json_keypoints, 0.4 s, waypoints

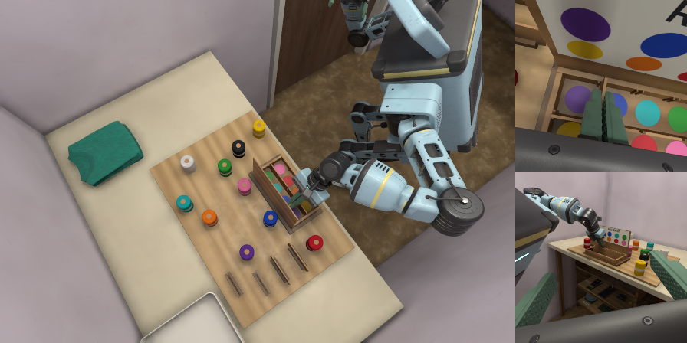R 371 -61 243, -12 99 2, 95 11 28, 110. L 306 601 74, 33 49 -81, 83 -56 0, 2. Base. Camera 336 867 1051, 11 -31 -94, -93 -38 1
{"right": {"points": [385.4, -180.2, 239.8, 309.3, -67.9, 224.4, 433.3, -54.2, 261.2]}, "left": {"points": [266.6, 543.1, 170.8, 315.6, 595.2, 73.8, 297.1, 607.7, 73.7]}, "base": [0.0, 0.0, 0.000]}

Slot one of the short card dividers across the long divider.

{"right": {"points": [385.5, -180.1, 239.9, 309.4, -67.9, 224.5, 433.3, -54.1, 261.3]}, "left": {"points": [266.9, 543.4, 155.0, 315.0, 595.9, 57.9, 298.1, 607.3, 57.8]}, "base": [-0.1, 0.0, 0.000]}
